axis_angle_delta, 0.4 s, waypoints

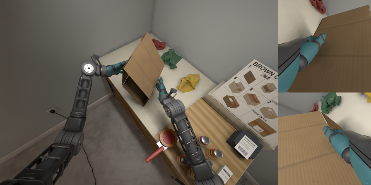R 586 14 1034, 39 91 -12, 73 -39 -56, 30, tips 56 104 74, 26 144 96, -2 153 102, -16 141 102. L 612 131 1087, -14 -99 -8, -83 7 55, 32, tips 55 -104 74, 27 -144 96, 6 -158 96, -24 -143 99. Base. Head 10 62. Camera 223 11 1597, 46 8 -88, 17 -98 0

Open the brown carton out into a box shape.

right position: -1.5 -4.8 -2.1; rotation: 0.76 -0.15 0.63 2.1; gripper: 3.0; thumb: 0.0 0.0 0.0; index: 0.0 0.0 0.1; middle: 0.6 0.0 -0.2; ring: -0.2 -0.5 0.4
left position: -1.0 -2.0 0.6; rotation: -0.63 -0.50 -0.59 2.8; gripper: 2.8; thumb: 0.0 0.0 0.1; index: 0.0 -0.1 0.0; middle: -0.5 0.9 1.0; ring: 0.4 0.2 0.1
base: 0.0 0.0 0.0
